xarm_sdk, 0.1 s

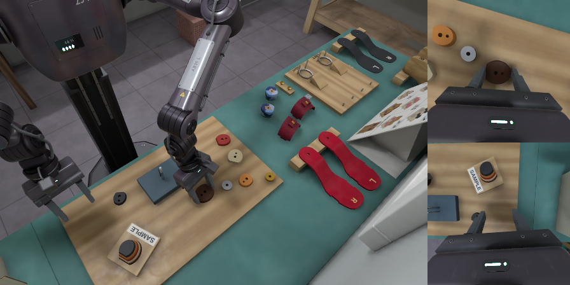R 435 -232 144, 36 3 -93, 9 -100 0, 60. L 556 68 26, 36 7 -93, 17 -99 -1, 57. Base. Camera 852 -157 796, -44 39 -81, 64 77 2
right.set_servo_cartesian([434.9, -232.4, 144.0, -179.9, -21.1, 5.1])
right.set_gripper_position(462)
left.set_servo_cartesian([556.0, 68.2, 25.5, -179.6, -21.2, 9.4])
left.set_gripper_position(441)
base.move(0.0, 0.0, 0.0)

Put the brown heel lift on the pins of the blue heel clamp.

right.set_servo_cartesian([434.8, -232.3, 144.1, -179.9, -21.1, 5.1])
left.set_servo_cartesian([555.9, 67.8, 33.2, -179.6, -21.2, 9.4])
left.set_gripper_position(363)
base.move(-0.1, -0.2, 0.0)
